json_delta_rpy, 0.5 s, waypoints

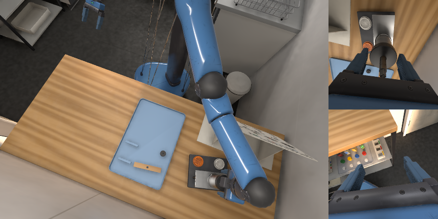R 403 -199 963, 58 40 -71, 56 -83 -1, 94. L 166 857 1071, 0 0 -100, 66 75 0, 70. Base. Camera 388 687 1761, -19 -27 -95, -91 42 6

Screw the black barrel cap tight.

{"right": {"position": {"x": -0.1, "y": -0.1, "z": 0.0}}, "left": {"position": {"x": 0.1, "y": 0.0, "z": 0.0}, "rotation": {"roll": -0.2, "pitch": 0.3, "yaw": 62.4}}}
